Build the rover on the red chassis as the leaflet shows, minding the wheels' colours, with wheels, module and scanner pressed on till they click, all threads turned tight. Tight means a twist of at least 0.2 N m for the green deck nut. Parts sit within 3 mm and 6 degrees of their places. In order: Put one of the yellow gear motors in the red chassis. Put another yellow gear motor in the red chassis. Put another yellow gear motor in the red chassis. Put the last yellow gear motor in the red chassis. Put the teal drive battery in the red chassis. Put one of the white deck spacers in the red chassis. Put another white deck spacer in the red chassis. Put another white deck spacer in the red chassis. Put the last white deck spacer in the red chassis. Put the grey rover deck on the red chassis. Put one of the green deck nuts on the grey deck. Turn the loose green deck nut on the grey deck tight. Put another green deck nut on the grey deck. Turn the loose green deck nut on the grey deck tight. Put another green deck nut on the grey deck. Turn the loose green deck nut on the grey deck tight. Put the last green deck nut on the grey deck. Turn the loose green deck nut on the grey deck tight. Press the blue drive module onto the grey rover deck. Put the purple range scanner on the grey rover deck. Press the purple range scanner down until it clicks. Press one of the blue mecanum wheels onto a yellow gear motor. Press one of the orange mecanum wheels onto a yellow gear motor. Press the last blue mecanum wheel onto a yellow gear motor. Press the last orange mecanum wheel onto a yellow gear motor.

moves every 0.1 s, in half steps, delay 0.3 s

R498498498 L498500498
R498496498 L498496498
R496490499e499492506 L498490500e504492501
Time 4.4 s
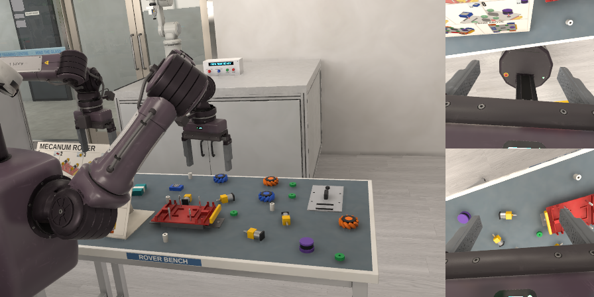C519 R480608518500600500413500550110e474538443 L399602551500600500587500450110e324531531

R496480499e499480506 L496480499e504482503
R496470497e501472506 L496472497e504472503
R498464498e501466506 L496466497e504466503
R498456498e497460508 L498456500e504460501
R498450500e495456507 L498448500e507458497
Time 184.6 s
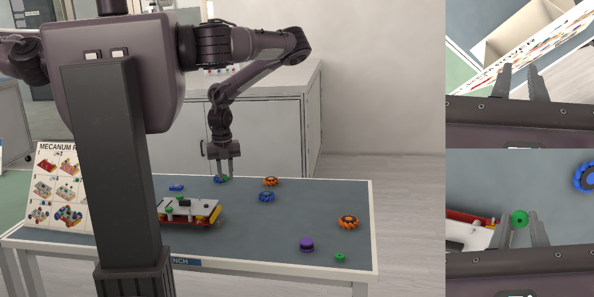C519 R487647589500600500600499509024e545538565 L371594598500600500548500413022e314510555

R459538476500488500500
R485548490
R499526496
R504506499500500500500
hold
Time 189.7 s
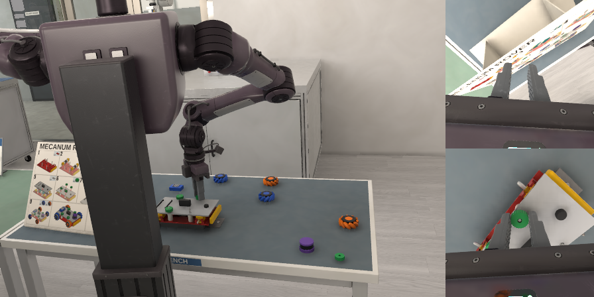C519 R466658578500600500534500406024e535565563 L371594598500600500548500413022e314510555

R500504498500604500500e497514491
R500504498500604500500e497500504
R500504498500602500500
R500504498500596500500e499506496
R500504498500560500500
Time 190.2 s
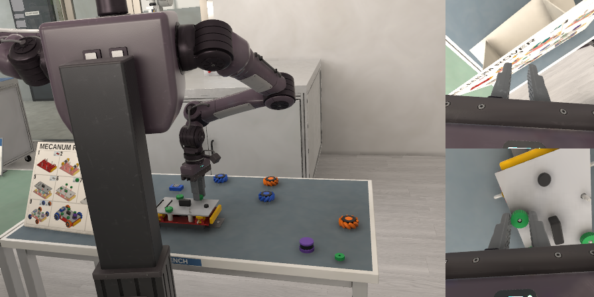C519 R466658578500600500441500419024e535569560 L371594598500600500548500413022e314510555

R502504498500522500500
hold
hold
R502504498500500500510
R500504498500500500508
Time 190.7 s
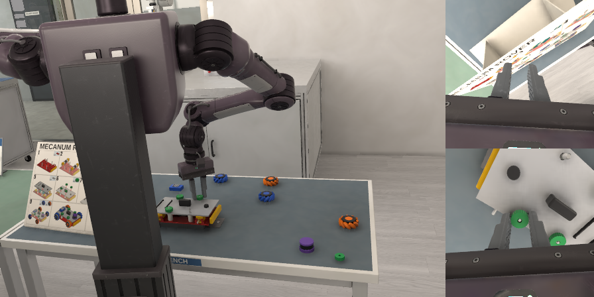C519 R466658578500600500407500463024e535569559 L371594598500600500548500413022e314510555

hold
hold
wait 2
R502498498500476500500
R503496496500432500500
R502496498500402500500e499478520
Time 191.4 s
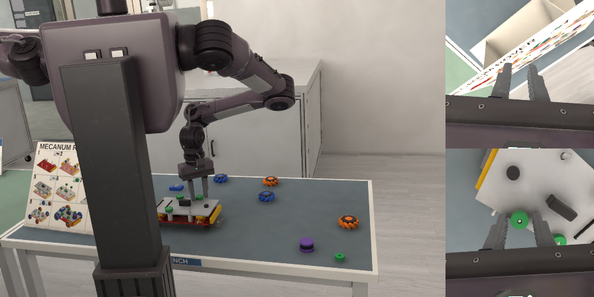C519 R466658578500600499407500463034e534570559 L371595598500600500548500413022e314510555

R500498500500394500500
R500498498500394500500
R500498498500394502500e499478518
R500498498500392502500
R500498498502394500500
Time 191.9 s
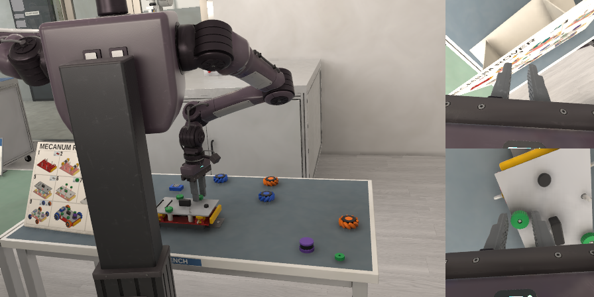C519 R466658578501600500457500410032e534566563 L371594598500600500548500413022e314510555

R501498496500394500500
R500498498500394500500e493474521
R502500500500394500500
R502500498500394500500
R500500498500394500500
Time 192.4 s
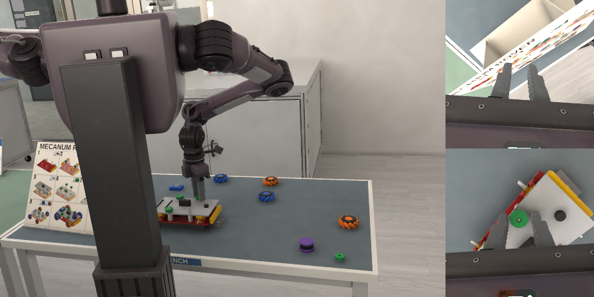C519 R466658578500600500556500417032e534561567 L371594598500600500548500413022e314510555

R500498498500392500500e491474519
R502498498500392502500
R502498498500394502500
R500500498500394500500e485472522
R500500498500394500500
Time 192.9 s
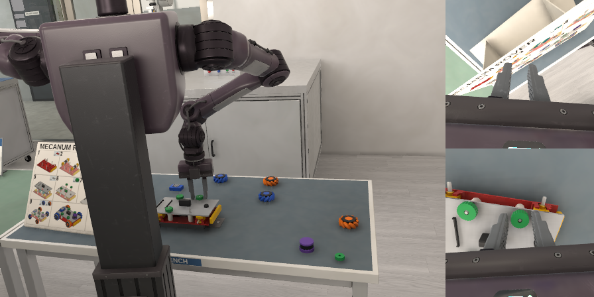C519 R466658578500600500600500505032e531554572 L371594598500600500548500413022e314510555

R500498498500394500500
R500498498500394500500
R502500498500394500500
R503500496500394500500e490482511
R502498498500394502500e498494502
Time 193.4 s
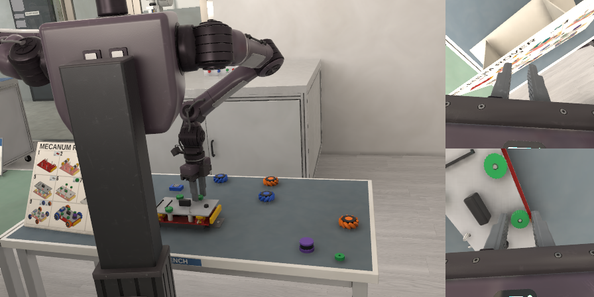C519 R466658578500600500547500588032e528546577 L371595598500600500548500413022e314510555

R500498498500394502500e498496502
R500500498500418500500
R500500498500462500500
R502498498
hold
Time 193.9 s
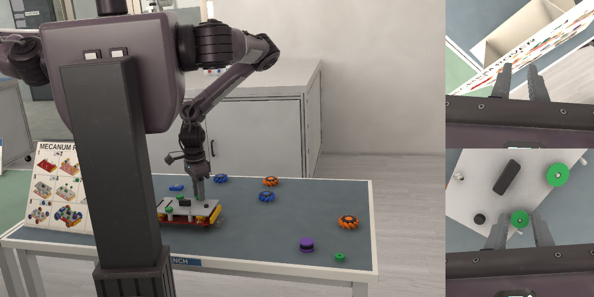C519 R466658578500600499452500588032e525542580 L371594598500600500548500413022e314510555

hold
hold
R502500498500500500468
hold
hold
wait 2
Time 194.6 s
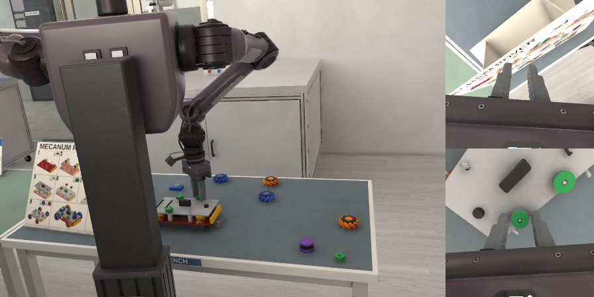C519 R466658578500600499444500583032e524541580 L371594598500600500548500413022e314510555

hold
R500500498500508500500
R500500498500546500500
R500502498500586500500
R500502498500602500500
R500504498500606500500
